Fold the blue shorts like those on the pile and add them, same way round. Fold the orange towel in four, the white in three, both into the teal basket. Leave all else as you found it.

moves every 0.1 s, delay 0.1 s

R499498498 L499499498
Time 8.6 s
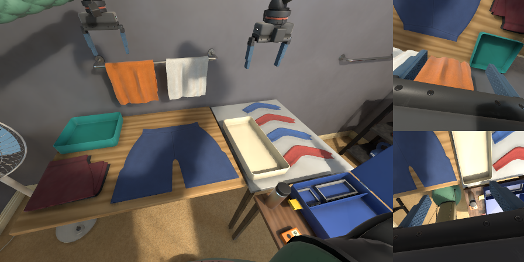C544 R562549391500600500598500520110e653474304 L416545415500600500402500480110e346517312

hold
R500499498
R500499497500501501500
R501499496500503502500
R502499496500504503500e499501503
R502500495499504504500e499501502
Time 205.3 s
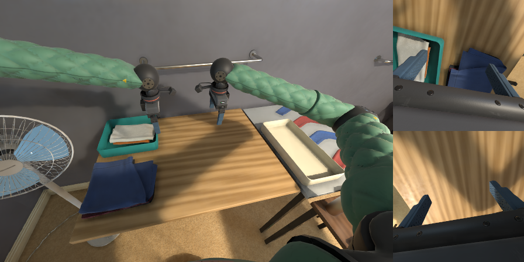C544 R524606393498600508480492598110e641581349 L458606379498600509519509402110e352513317

hold
hold
hold
hold
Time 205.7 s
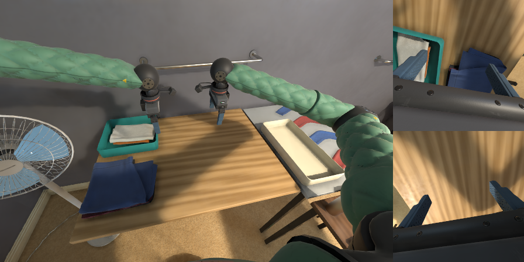C544 R524606393498600508480492598110e641581349 L458606379498600509519509402110e352513317

hold
hold
hold
hold
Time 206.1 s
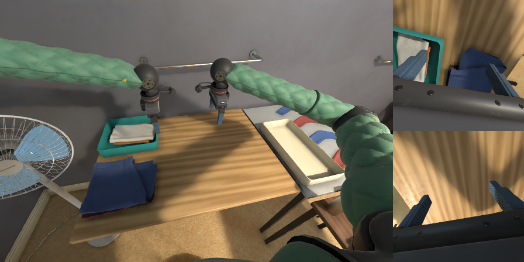C544 R524606393498600508480492598110e641581349 L458606379498600509519509402110e352513317

done
